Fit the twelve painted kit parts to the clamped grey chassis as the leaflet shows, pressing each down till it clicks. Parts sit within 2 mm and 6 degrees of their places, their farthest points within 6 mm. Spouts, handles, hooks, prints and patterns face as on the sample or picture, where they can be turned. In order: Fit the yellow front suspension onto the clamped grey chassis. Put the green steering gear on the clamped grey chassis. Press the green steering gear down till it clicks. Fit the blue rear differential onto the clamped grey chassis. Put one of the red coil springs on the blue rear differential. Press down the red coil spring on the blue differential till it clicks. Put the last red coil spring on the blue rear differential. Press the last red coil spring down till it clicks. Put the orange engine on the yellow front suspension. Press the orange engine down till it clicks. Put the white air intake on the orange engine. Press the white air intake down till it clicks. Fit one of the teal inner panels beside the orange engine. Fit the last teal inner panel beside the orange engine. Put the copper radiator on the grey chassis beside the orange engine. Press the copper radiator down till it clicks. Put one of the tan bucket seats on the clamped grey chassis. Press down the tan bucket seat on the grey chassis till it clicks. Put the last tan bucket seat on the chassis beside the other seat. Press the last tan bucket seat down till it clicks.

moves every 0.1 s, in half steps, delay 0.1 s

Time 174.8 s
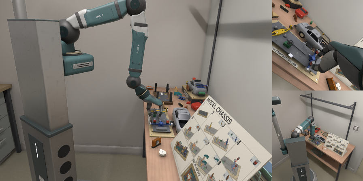C518 R528611476505600500600495499012t515528624i515566625m506543574e497471473

hold
Rt500505500i501495500
hold
Ri501495500
Rt500504500i500495500
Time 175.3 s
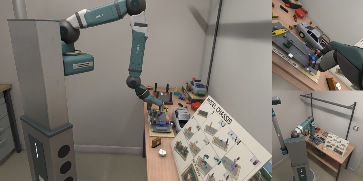C518 R528611476505600500600495498005t515532624i516561625m506543574e497471473

Rt500504500i500495500
Rt500504500i500495500
Rt499504500i500497500
Rt500507498i501492497m500500499
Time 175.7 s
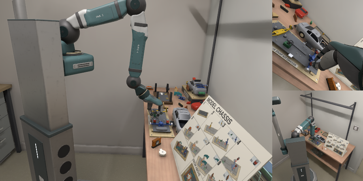C518 R528611476505600500600495498000t515536624i516556626m506543574e497471473

Rt500502500i500499500m500500501
hold
Ri500503501m500500501
Ri500501500
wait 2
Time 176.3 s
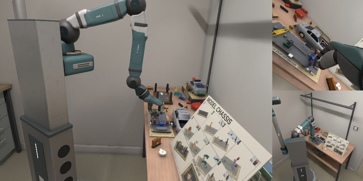C518 R528611476505600500600495498000t515538624i516555625m506543575e497471473

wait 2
R500504500
R498510499
R497514500
R497516500
R494520500
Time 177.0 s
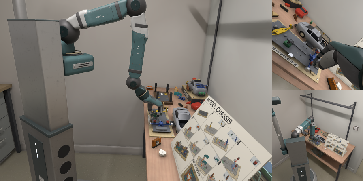C518 R528612476505600500600495498000t515539624i516555625m506543575e498473473

R494526500
R494530500
Rt500499501
hold
